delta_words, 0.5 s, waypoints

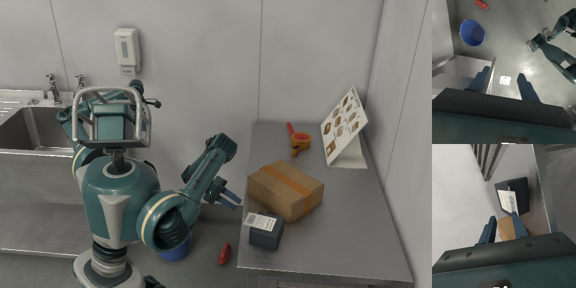R 56 1037 1270, 83 45 -32, -42 89 17, 33. L -347 892 1593, -1 100 0, -17 -1 -99, 61. Base. Camera 1174, -1 52 86, 100 2 0

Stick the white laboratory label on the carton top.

R right 32 down 55 near 11 cw 1 L right 0 B500500500
